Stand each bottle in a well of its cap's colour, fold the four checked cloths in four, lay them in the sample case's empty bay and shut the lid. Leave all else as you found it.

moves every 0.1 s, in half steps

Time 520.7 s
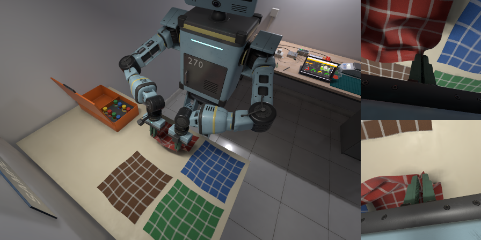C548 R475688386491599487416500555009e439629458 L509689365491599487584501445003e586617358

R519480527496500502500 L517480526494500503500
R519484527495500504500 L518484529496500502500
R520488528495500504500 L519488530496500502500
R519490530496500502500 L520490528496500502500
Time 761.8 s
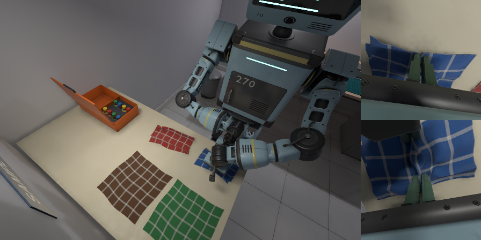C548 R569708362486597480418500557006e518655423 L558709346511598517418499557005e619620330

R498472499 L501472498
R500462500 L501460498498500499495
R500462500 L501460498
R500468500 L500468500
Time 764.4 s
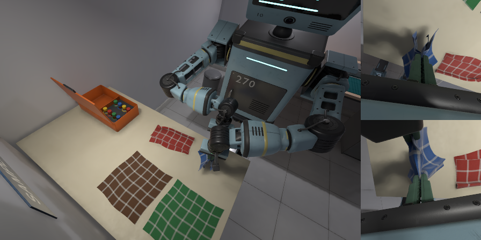C548 R553673362492597477406500533004e497629420 L546674343506598519405500531003e617601327

R454500499500474500500 L473500495500474500500
R456502500500472500500 L474502496500474500500
R458502501500472500500e476496537 L477504496500474500500
R462502498500474500500e481500533 L481504496500476500500
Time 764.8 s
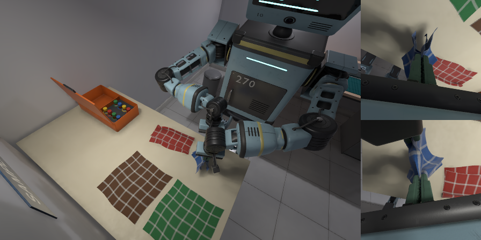C548 R543673362497597476401500513004e491626428 L540674342502598519401500512003e614602330

R469506501500478500500 L486504496500480500500
R475504499500482500500 L489502498500484500500
R480502498500486500500 L491502499500486500500
R487502499500490500500 L494504499500490500500
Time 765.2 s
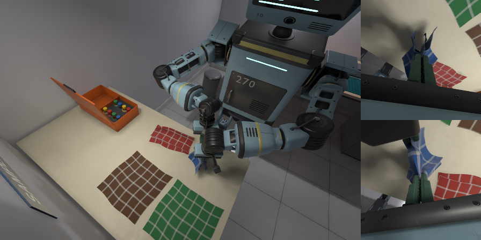C548 R538674361500597475400500501004e488626433 L538675342500598520400500501003e613602331

hold
hold
hold
hold
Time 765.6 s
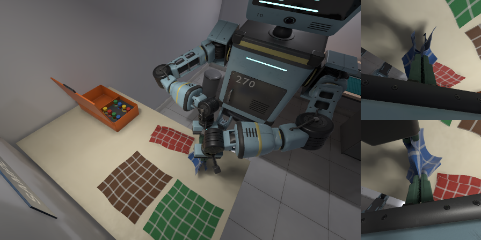C548 R538674362500597475400500500004e487625434 L538675342500598520400500500003e612603331

hold
hold
hold
hold
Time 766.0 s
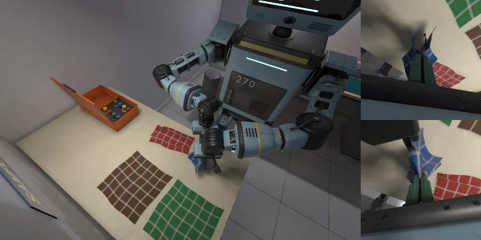C548 R538674362500597475400500500004e487625434 L538675342500598520400500500003e612603331

hold
hold
hold
R500502500501500505500 L500500500500498504500
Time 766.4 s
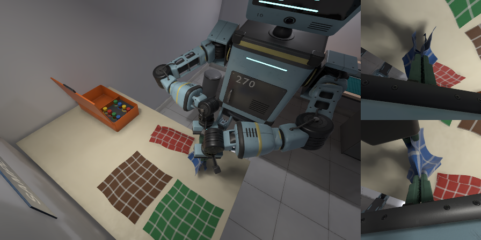C548 R538674362500597476400500500004e487625434 L538675342500598520400500500003e612603331

R500502500500500512500 L503502499498498511500
R503502499500500516500 L504502498500500516500
R507504500499498521500 L503504499499500521500
R507504500498498522500 L504506500500500523500
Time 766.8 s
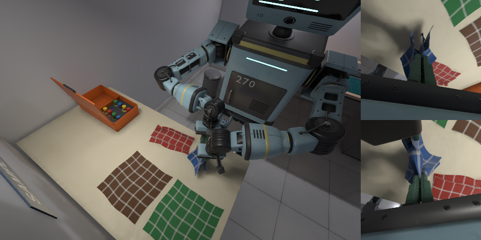C548 R539675362487596475401486499004e490625429 L539676342487597519401487500003e618603326

R504504500497500524500 L507506500499500525500
R504506500499500525500 L505504499499500525500
R507508500499500525500 L504506500499500525500
R507508500499500525500 L504508500499498525500
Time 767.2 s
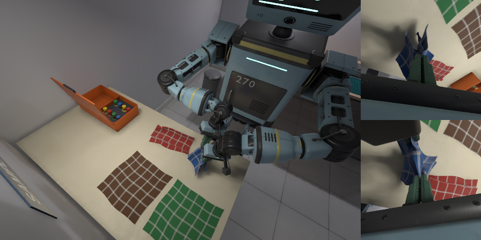C548 R540676362470592475405469500004e494626423 L540677342469593518405469500003e628604321

R506508501500500523500 L507508500500500523500
R506506501499500521500 L507506500499500521500
R506506501499500518500 L505506499500500516500
R504506500499500513500e515490479 L503504499500500512500
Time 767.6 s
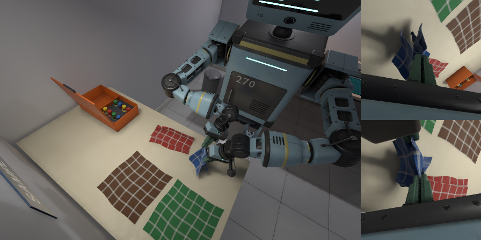C548 R541678362457586474411455500004e499627417 L541679342456588518410456500003e636607318

R503504499499500509500 L502502501499500509500
L502500501499500506500
hold
L500500500
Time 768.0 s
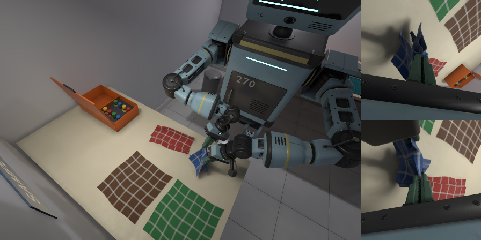C548 R541678362454585474412453500004e500626415 L542679342453587518412453500003e638607318

hold
hold
hold
hold
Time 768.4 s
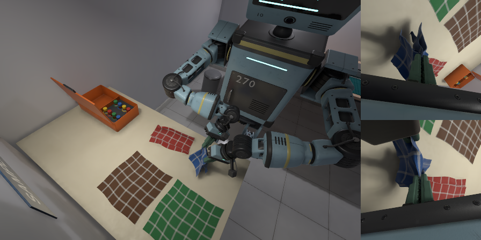C548 R541678362455585474412453500004e500626415 L542679342454587518412453500003e638607318

hold
hold
hold
hold
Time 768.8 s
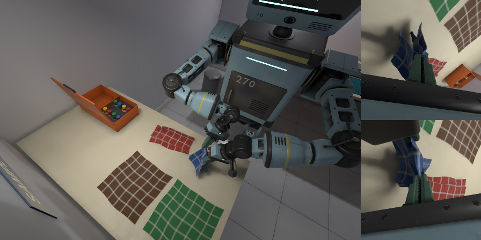C548 R541678362455585474412453500004e500626415 L542679342454587518412453500003e638607318

hold
hold
hold
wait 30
R504508500500500504500e505498491 L503508499501500503500
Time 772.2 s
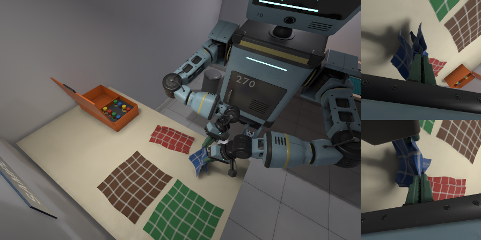C548 R542678362454585474412453500004e500626415 L542679342453587518412453500003e638607318

R509516501500500507500e515502483 L509516501500500507500
R519522499500500512500e523500472 L519524499500500512500
R528522500499500513500e534492462 L527522497499500513500e537512492
R537518501500500512500e540486456 L537518501500500512500
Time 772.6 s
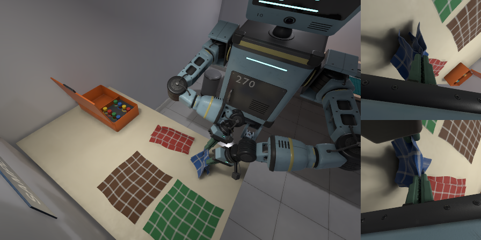C548 R546683362447581474416446500004e505625409 L546684342447583518416446500003e644610316

R543514502501500510500e544486456 L543514502500500512500
R545512503499500509500e549486457 L546512501499500509500
R546508501499500509500e550484458 L547508500500500507500
R545508503e548484461 L546508501501500505500
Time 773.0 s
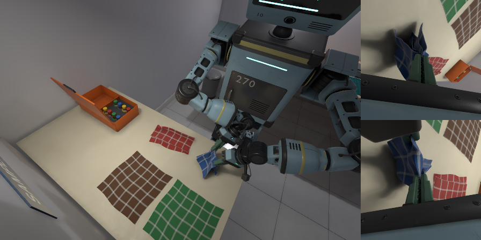C548 R556686362442577474420440500004e515622399 L556686342442579518419441500003e655612315

R543508502500500504500e546484465 L541508501500500504500
R537506501e543482470 L535506500500500504500
R532502500501500503500e539480474 L531504499
R522502502e532482482 L525504501499500502500
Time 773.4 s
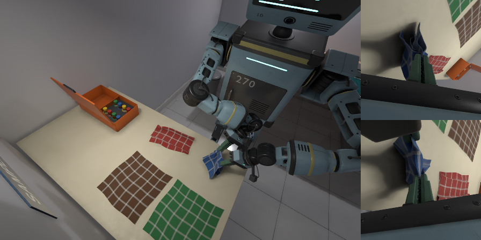C548 R564687362441576474421439500004e525618392 L564687343440578518421439500003e664614314

R515502502501500503500e521486487 L516502500499500502500
R509500501e513492494 L507500500
hold
hold
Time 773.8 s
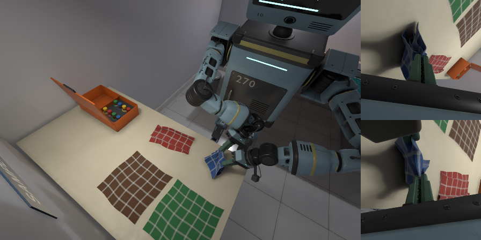C548 R566687363440576474421438500004e528616391 L565687343439578518421438500003e666614315

hold
hold
hold
hold
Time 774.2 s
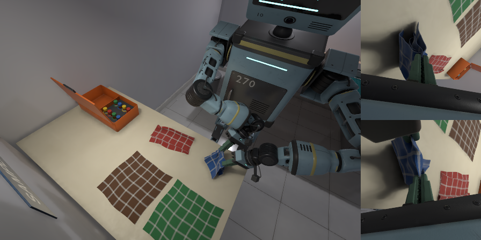C548 R566687363440576474421438500004e528616391 L565687343439578518421438500003e666614315

L500500500
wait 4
Re493520508
Re489536514
R502502501e492534514 L500500500
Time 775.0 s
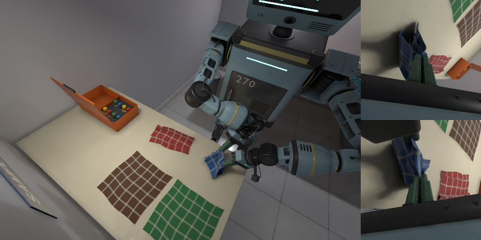C548 R566687363440576474421438500004e527620392 L565688343440578518421438500003e666614315

R507504500e504516505 L507504500
R515510502e516500493 L517510498
R525516501e530492485 L526518499
R532522500e538492483 L532522500
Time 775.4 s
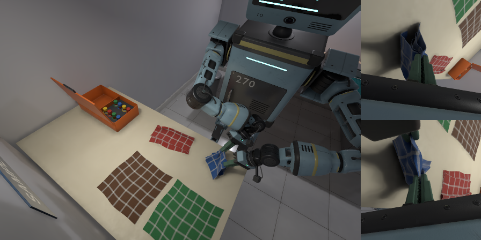C548 R569689363440576474421438500004e530622391 L569690343440578518421438500003e669615315

R536524502e540502487 L535524500
R536526502 L536526502
R536528502 L534526501
R534526501 L533526499
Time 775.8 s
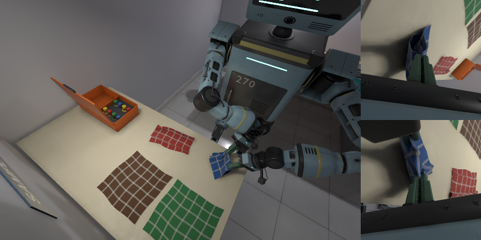C548 R576695363440576474422438500004e539624390 L576695343439578518421438500003e675617316

R534526501 L533528499
R531526502e528530507 L532528500
R527524502e522534510 L528524500
R522520502e517530510 L521518501
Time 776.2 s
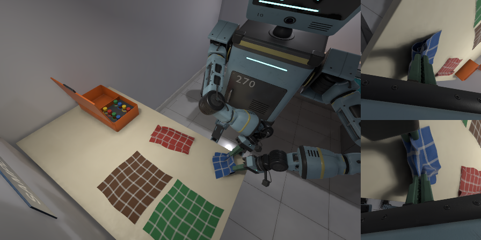C548 R582700363440576474421438500004e545630391 L582700343439578518421438500003e681620318

R517514503e513524510 L514514499
R511508502e507518509 L510510499
R504504500
R502504501500500500500
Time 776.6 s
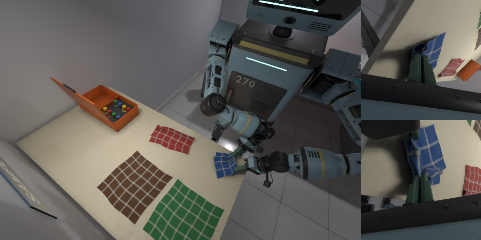C548 R586703363440576474421438500004e547635392 L585703343439578518421438500003e682621318

hold
L500500500
R502498501 L503500499
R506498501501500494500 L507500500500500496500
R513500501500500488500 L514500499500500488500
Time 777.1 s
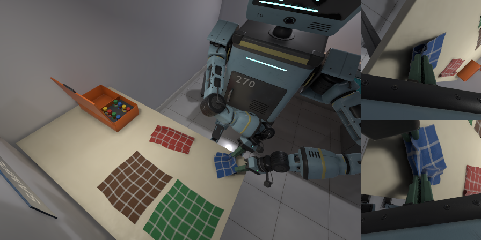C548 R586703363442577474420440500004e547635392 L586703343440578518420439500003e682620318

R513500501500500488500 L514500499500500488500e491482492
R512500503501500491526 L512500500501500491527
hold
R503500499 L502500501499500497500
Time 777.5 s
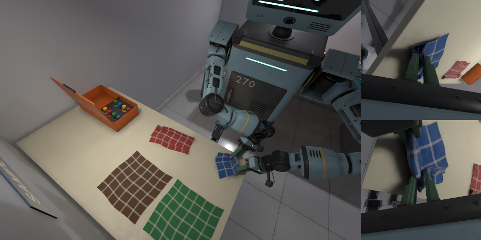C548 R589703364447581474416445500024e546635393 L588703343446582518417445500018e681617317

hold
hold
hold
R500498500499500497500 L503496499
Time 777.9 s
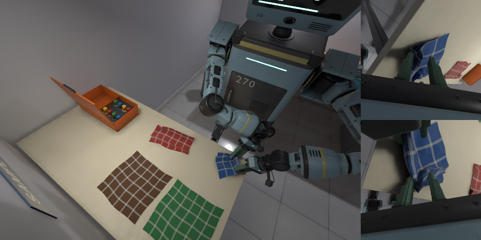C548 R589703363447581474416445500030e546635393 L589703343446583518416446500030e681617317

R504490500500500496500 L507484500500500493500
R509482501501500491500 L512470500499500486503
R513472501501500487500 L515456502501504479500
R512466500500500484503 L517448498498508476500
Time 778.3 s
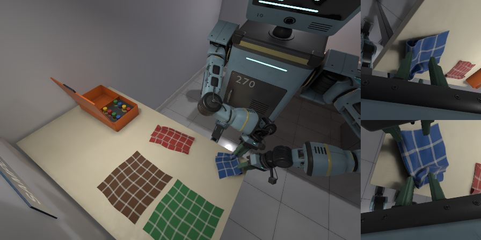C548 R591699364452584474413451500030e543634392 L591697343455587518411454501033e681612316

R509462501501498482500 L511446490495518481500e478442487
R502460501505496484506 L505450484494528487505e477444491
R491460499507492488500 L498454476493534489500e478454494
R479462497506488490503 L493454468493534489500
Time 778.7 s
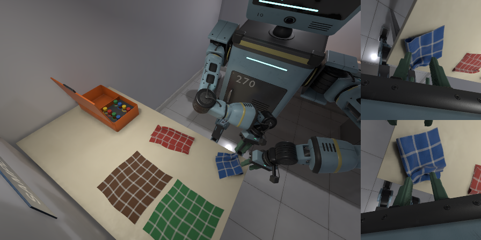C548 R590689363465590475408462494039e536630393 L592685339470593521409466523038e676601314

R470468499508488491500 L491460464491534488500
R464468498507490492500 L487462462490534489505
R462470498506490494500 L486466464492534490500
R460474497506490494504 L487470467492532490500
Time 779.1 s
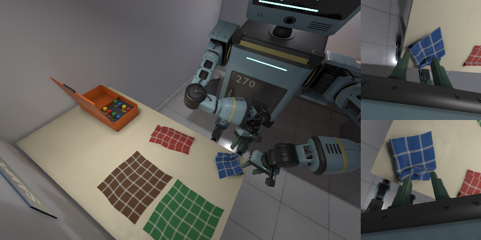C548 R582682363472593476407468485043e525625395 L589677331483596521416475547043e670595313

R460476497506490494500 L488474472491532492500
R458476496506492494500 L490478478492534493503
R458478496507490492500 L491478481493534496500
R459478495509488493503 L490480485493534500500
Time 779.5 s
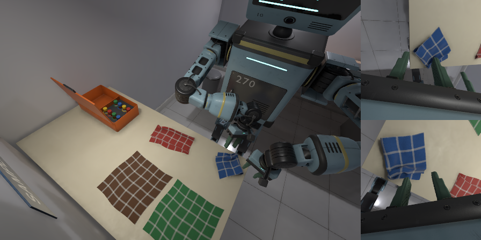C548 R573677362479595479406474476046e514620400 L587672326492598518430481568046e664592313

R460478493508486495500 L490482485495536501500
R462480494506484497500 L490482485495536501500
R462480494508482498500 L489482487495534501500
R463480492509480496500 L489484487495534501503e483486502
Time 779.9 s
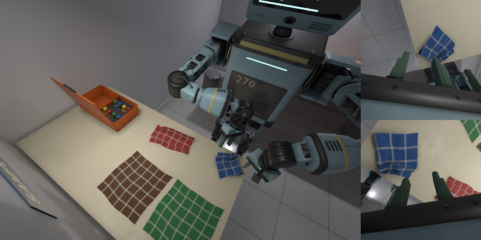C548 R565672361484597482410478463046e506616404 L585668323495599516451483585046e661590313

R461480491508480495500 L489484487495534501500
R459482490506482497503 L488484488495534501500
R459482490508482498500 L487484490495536501500
R459482490508482498500e474474520 L487486490495536501500
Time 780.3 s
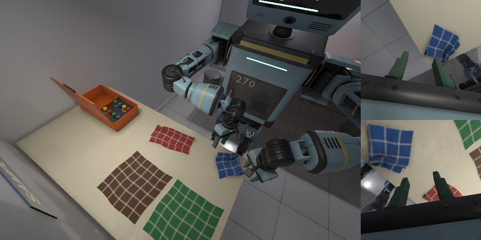C548 R556668359489598486416483449049e499611409 L582664321498599513476487596049e657588313

R459482490506482497500 L488486488495534501500
R458484489506482497500 L487486490495534501500
R458484489509482496500 L485488494493534500500
R459484487509482496503 L485490494493534500503
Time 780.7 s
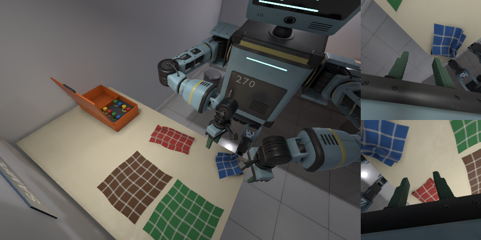C548 R549665357493599489422488438049e494607414 L580662319500600509498491600049e654587314

R457486486506482497500 L487490495495536501500
R457486486506480497500 L486490496495536501500
R455486485506480497500 L487492499495534501500
R455488485508482498500 L486494501495534501500
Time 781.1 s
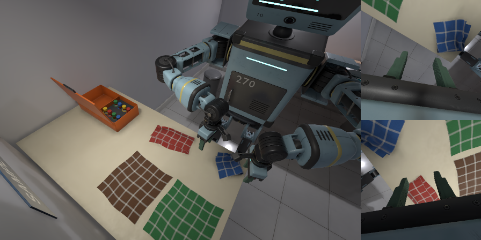C548 R538661353497600494433494426052e492605417 L576660318501600505528495596052e651586314

R457490486508482498500 L486496501495534501500
R460492486506484497503 L487498502495532501500
R463494488506486497500 L489498503496528500500
R471494490504488498500 L491498504497522501500
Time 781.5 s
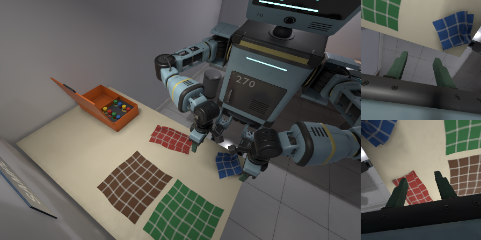C548 R529660350500600499442499418055e491603418 L574659319501600501549499587052e648586315

R477496491503490499500 L491498504497516501500e492492502
R485498494503494499500 L495500504497512501500
hold
hold
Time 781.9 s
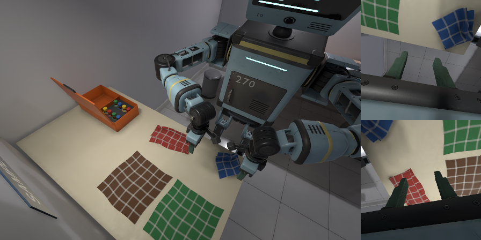C548 R527659349500600500446500416055e491603418 L573659319500600499555500583052e647585315

R500500500
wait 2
B501499500
hold
L498500499
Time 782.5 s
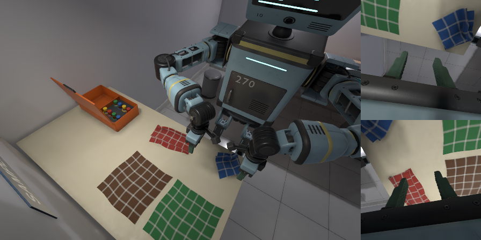C548 R526659349500600500446500416055e490603418 L572659319501600499555500584052e646585315

hold
hold
hold
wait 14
R500502500 L500502500
